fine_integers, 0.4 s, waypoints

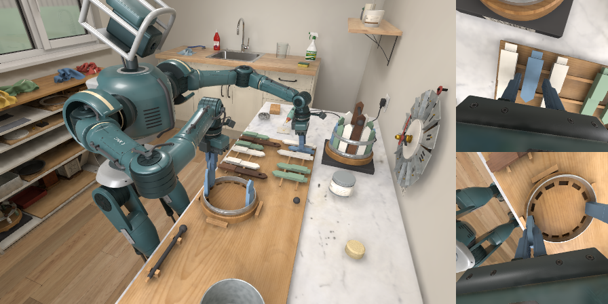R 331 -46 1000, -1 1 -100, 98 -22 -1, 7. L 592 373 918, 17 1 -99, 0 -100 -1, 43. Base. Camera 637 -705 1501, -30 80 -53, 93 36 2
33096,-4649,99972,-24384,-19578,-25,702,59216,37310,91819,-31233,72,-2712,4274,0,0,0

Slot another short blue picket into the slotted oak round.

33092,-4928,100096,-24399,-19531,-25,5,59122,37309,91137,-31243,-118,-2714,4274,-46,14,0
